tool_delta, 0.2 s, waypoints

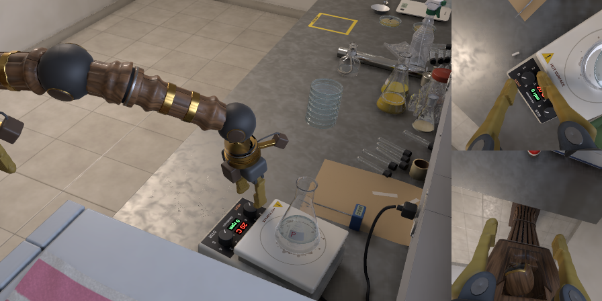R -338 483 525, 0 100 0, -43 0 -90, 100. L 81 700 767, 20 96 17, 63 0 -78, 38. Camera 1716, 2 61 79, 100 -4 0

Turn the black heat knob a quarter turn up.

R500500500500500500500 L493501525500500500499
